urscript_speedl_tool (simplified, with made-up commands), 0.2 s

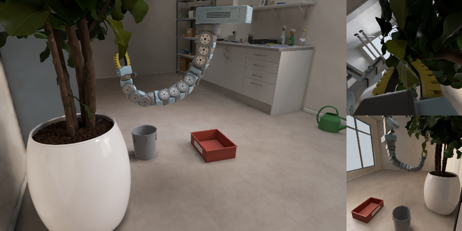R -316 133 1394, -12 -99 -4, -76 12 -63, 34. Base. Camera 1150, 0 36 93, 100 1 0

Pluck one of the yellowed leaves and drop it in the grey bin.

speedl(in_tool([-0.001, 0.002, 0.003, 0.00, 0.00, 0.00]), a=5)
rq_move(251)
set_base([0.000, 0.000, 0.00])
